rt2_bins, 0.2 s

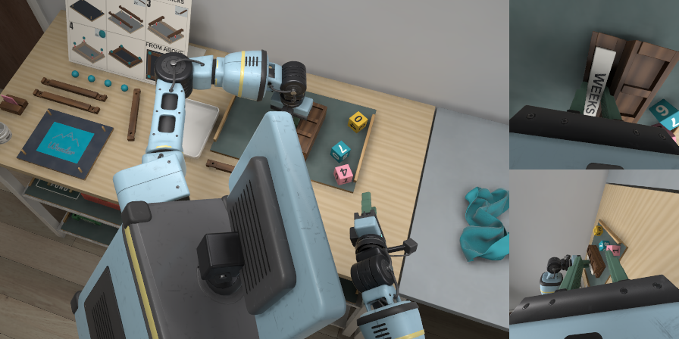R 528 111 184, 45 83 -34, 23 -47 -85, 42. L 479 481 47, 1 0 -100, 72 -69 0, 25. Base. Camera 112 -260 1295, 15 45 -88, 94 -35 -2

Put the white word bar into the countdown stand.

0 128 128 128 128 128 128 158 128 128 128 128 129 128 163 128 128 128
